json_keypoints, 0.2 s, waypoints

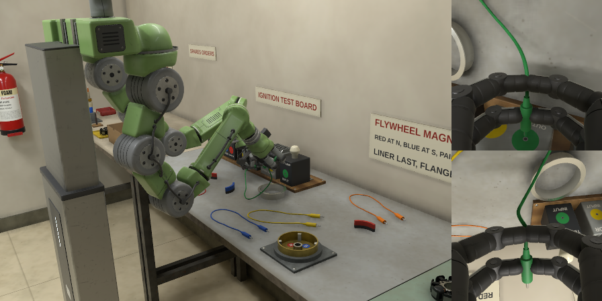R 514 -117 149, 64 12 -76, -4 99 12, 0, tips 18 -5 128, 18 4 129, -18 10 128, -18 -11 128. L 583 115 46, 0 -38 -93, 0 93 -38, 0, tips 19 5 129, 18 -4 130, -18 -10 129, -18 10 129. Base. Camera -375 -1311 673, 48 82 -30, 85 -52 -5
{"right": {"points": [437.2, -131.1, 239.7, 514.9, -126.9, 147.8, 514.0, -107.1, 150.1], "thumb": [18.1, -5.0, 128.2], "index": [18.4, 4.0, 129.2], "middle": [-18.4, 9.8, 128.1], "ring": [-18.4, -10.9, 128.0]}, "left": {"points": [582.6, 159.6, 157.2, 582.6, 123.9, 42.2, 582.6, 105.3, 49.7], "thumb": [18.7, 4.8, 129.0], "index": [18.4, -3.9, 129.8], "middle": [-18.4, -10.5, 128.6], "ring": [-18.4, 10.1, 128.6]}, "base": [0.0, 0.0, 0.000]}

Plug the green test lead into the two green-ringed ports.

{"right": {"points": [437.3, -131.1, 239.6, 515.0, -127.1, 147.7, 514.1, -106.9, 150.1], "thumb": [18.4, 17.0, 107.4], "index": [18.4, -30.2, 93.4], "middle": [-18.4, -23.2, 97.0], "ring": [-18.4, 22.5, 97.5]}, "left": {"points": [587.7, 159.8, 156.4, 587.8, 124.0, 41.4, 587.8, 105.5, 48.9], "thumb": [18.5, -19.0, 107.1], "index": [18.4, 30.8, 93.2], "middle": [-18.4, 24.5, 96.7], "ring": [-18.4, -24.8, 96.7]}, "base": [0.1, 0.1, 0.000]}
